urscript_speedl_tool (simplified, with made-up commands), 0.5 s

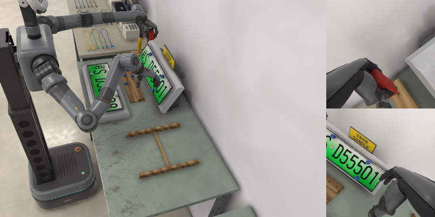R -6 943 1181, -3 100 9, 92 -1 38, 80, tips 17 -2 124, 28 95 125, 6 95 125, -17 95 121. L 1 1008 1819, 0 100 -1, -95 0 -32, 35, tips 15 -21 123, 26 -72 125, 6 -72 125, -13 -41 57. Base. Camera 1209, 6 69 72, 100 -9 0

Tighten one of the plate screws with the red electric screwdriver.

right: speedl(in_tool([0.000, 0.000, 0.000, 0.00, 0.00, 0.00]), a=5)
right: rq_move(43)
right: set_thumb([0.000, 0.000, 0.000])
right: set_index([0.000, 0.000, 0.000])
right: set_middle([0.000, 0.000, 0.000])
right: set_ring([0.000, 0.000, 0.000])
left: speedl(in_tool([0.019, 0.032, -0.121, 0.00, 0.00, 0.16]), a=5)
left: rq_move(201)
left: set_thumb([0.000, 0.000, 0.000])
left: set_index([0.000, 0.000, 0.000])
left: set_middle([0.000, 0.000, 0.000])
left: set_ring([0.000, -0.002, -0.002])
set_base([0.000, 0.000, 0.000])
